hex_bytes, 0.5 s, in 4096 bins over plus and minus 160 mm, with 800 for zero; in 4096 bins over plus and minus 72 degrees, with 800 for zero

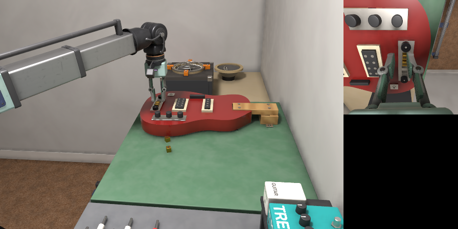R -71 422 1021, 0 100 0, -99 0 10, 23. Base. Camera 526, -2 44 90, 100 5 0

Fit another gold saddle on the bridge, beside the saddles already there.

D6C6AE86B8048016E4C1E800800800
